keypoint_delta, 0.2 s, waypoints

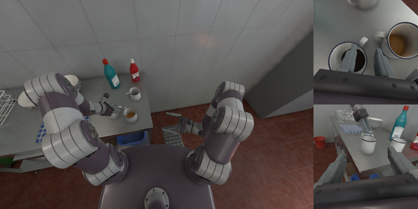R 61 640 300, -96 7 27, 24 -32 92, 94. L -291 673 417, 31 81 50, 76 11 -64, 40. Head 0 56. Camera 772, 0 83 56, 100 0 0

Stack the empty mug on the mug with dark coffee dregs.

R500500500501500500501500500 L530477531502499501502499502
